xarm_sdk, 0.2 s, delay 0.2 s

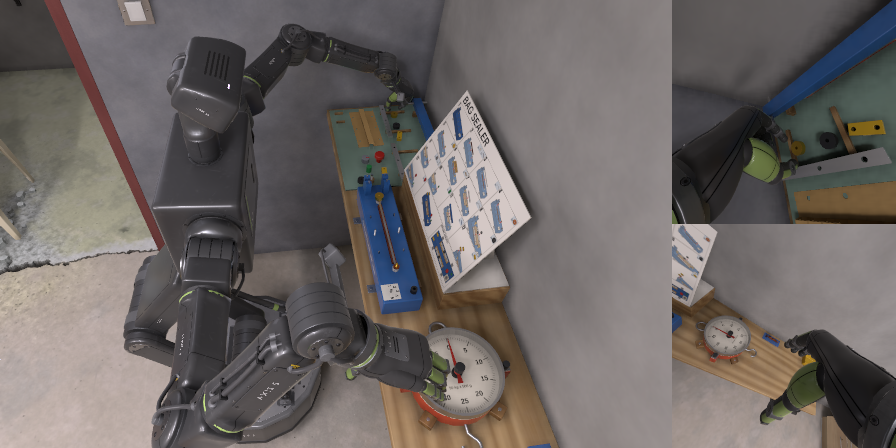R 343 -477 429, 0 0 -100, 100 0 0, 96, tips 15 -12 123, 21 106 124, 4 106 125, -13 107 122, -28 104 102. L 530 599 43, -20 21 -96, -93 -35 12, 18, tips 15 -24 124, 15 -69 126, 6 -43 74, -10 -41 66, -21 -39 60. Base. Camera 233 -730 1095, 5 62 -79, 100 -5 3
right.set_servo_cartesian([343.1, -476.6, 429.0, -180.0, 0.1, 90.1])
right.set_gripper_position(850)
right.move_thumb(15.0, -12.0, 123.1)
right.move_index(21.1, 105.6, 124.2)
right.move_middle(4.0, 106.3, 125.3)
right.move_ring(-12.5, 106.7, 121.6)
right.move_little(-28.1, 104.4, 102.2)
left.set_servo_cartesian([529.8, 599.0, 42.8, 172.7, 15.3, -71.3])
left.set_gripper_position(155)
left.move_thumb(15.4, -23.9, 124.2)
left.move_index(15.1, -69.3, 125.6)
left.move_middle(6.2, -43.5, 73.8)
left.move_ring(-10.2, -40.6, 66.0)
left.move_little(-21.1, -39.1, 59.7)
base.move(0.0, 0.0, 0.0)

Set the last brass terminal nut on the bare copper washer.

right.set_servo_cartesian([342.6, -476.8, 429.1, -180.0, 0.1, 90.1])
left.set_servo_cartesian([530.4, 601.3, 29.8, 173.0, 15.4, -71.3])
left.set_gripper_position(150)
left.move_thumb(16.0, -24.0, 124.1)
left.move_index(15.0, -69.0, 125.6)
left.move_middle(6.0, -43.2, 73.6)
left.move_ring(-10.2, -40.6, 65.8)
left.move_little(-21.5, -39.2, 59.1)
base.move(-0.1, -0.1, 0.0)
